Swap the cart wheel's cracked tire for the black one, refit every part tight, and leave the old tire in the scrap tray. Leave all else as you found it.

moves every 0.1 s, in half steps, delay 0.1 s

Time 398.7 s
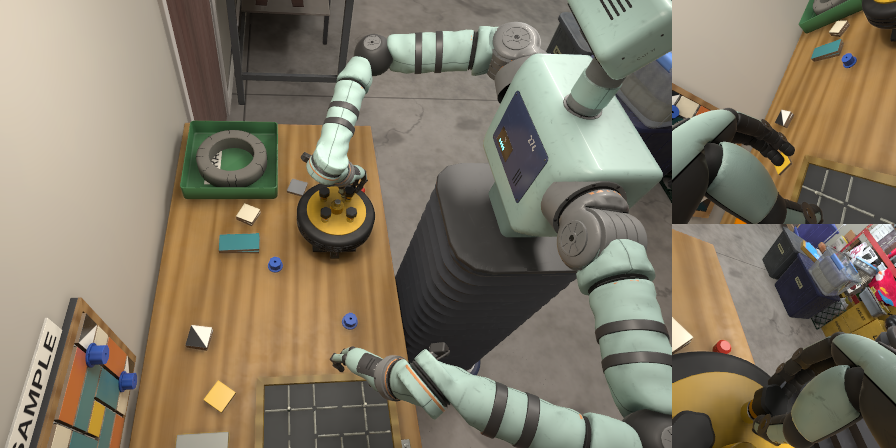C556 R533722426501600500580499560024t513520605i520557606m506556606e540653473 L531698304500600500586499449047t513491605i520431606m506431605e618643268

R500498502500582502500t501513497m500494498
R499498504500604500500t502513497i498491498
R501498504500608500500e517502565
R501498504500610500500m499494498
R501498504500610500500
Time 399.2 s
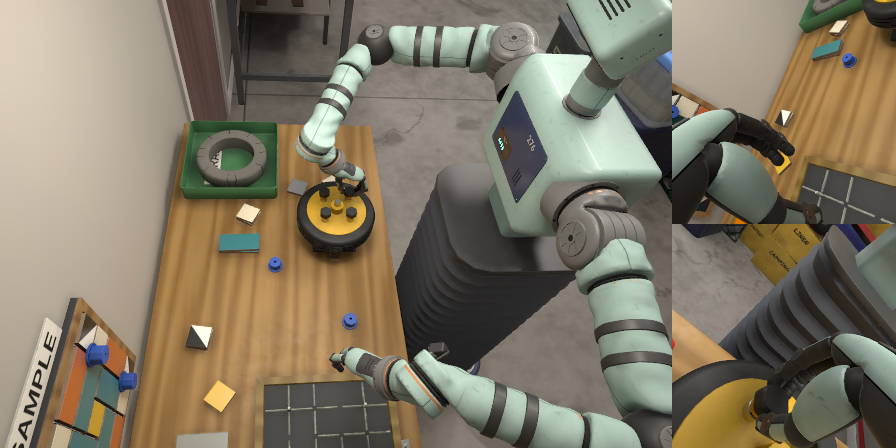C556 R532722426500600500599500483021t512522604i520556606m506556605e542654484 L531699304501600500586499449047t513491605i520431606m506431605e618643268

R501498504500610500500
R501498504500612502500
R501498504500612502500e542482572
R501500504500610500500
R501500504500602502500
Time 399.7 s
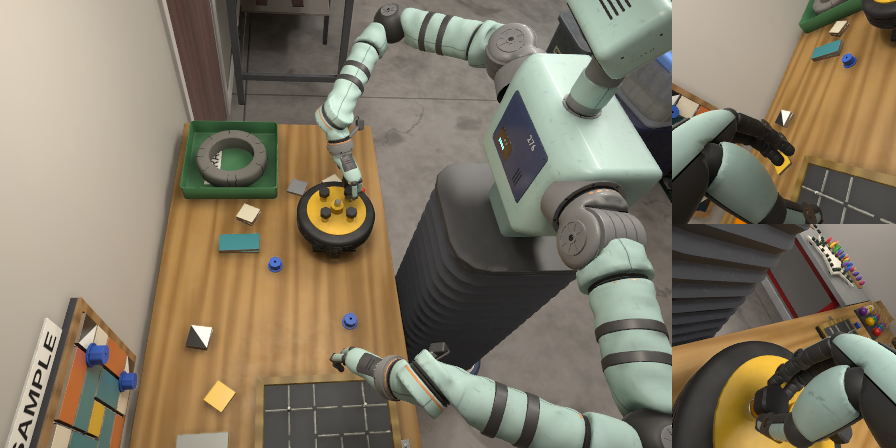C556 R532722427500600501534501406021t512523604i520557606m505556605e553653505 L531698304500600500586499449047t513491605i520431606m506431605e618643268

R501498504498590502500
R505500503498584500500e529518529
R506500501498590500500e547578530
R503498503500600502500
R503498503500606502500t504513496i499491497
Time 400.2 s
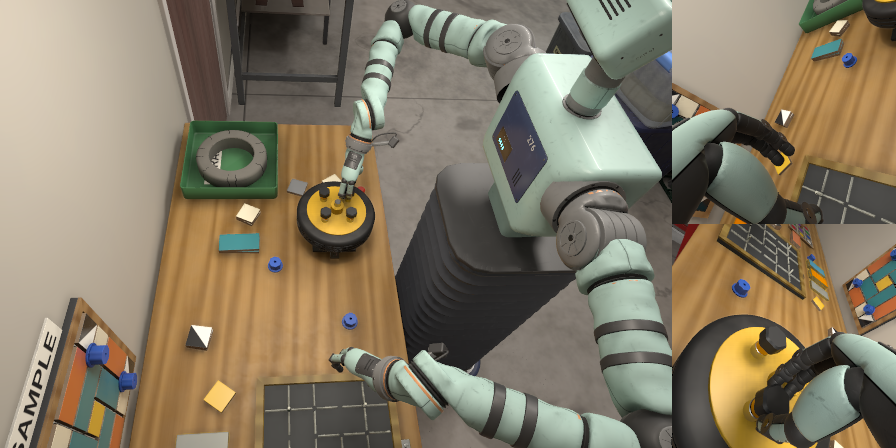C556 R533722427502600501449502414021t511522604i520556606m505556605e561655515 L531699304501600500586499449047t513491605i520431606m506431605e618643268

R503498503499608504500
R502498500499610504500
R502498500502610502500
R504498501502606502500
R504498501502600502500t502511497i498492498m500496498
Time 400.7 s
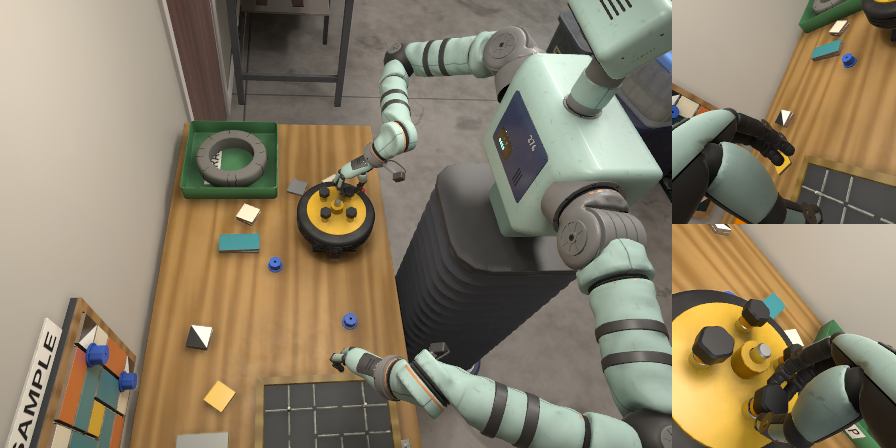C556 R533722427501600500400501500021t513522604i521556606m505555605e564678504 L531698304500600500586499449047t513491605i520431606m506431605e618643268

R502496500502564502500t501505499i499497499m500499499
Rt499500500i500501500m500501500
Rt500499500m500501500
Rt501499500i500502500m500502500
R502498500t501498500i500502500m500502500
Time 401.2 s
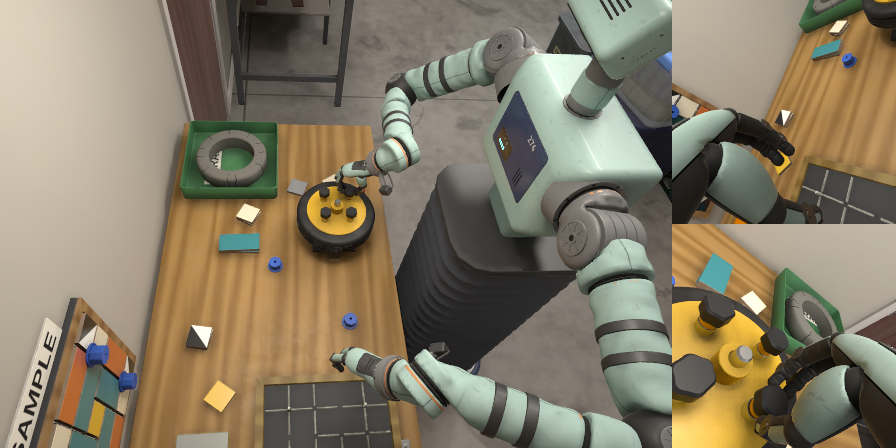C556 R533722427500600500407500537024t512520604i521558606m505557605e566691491 L531698304500600500586499449047t513491605i520431606m506431605e618643268

Rt501496500i500504500m500504500
hold
R502496502500498500500t500498500i500503500
R503498503500466500500
R501498504500424500500
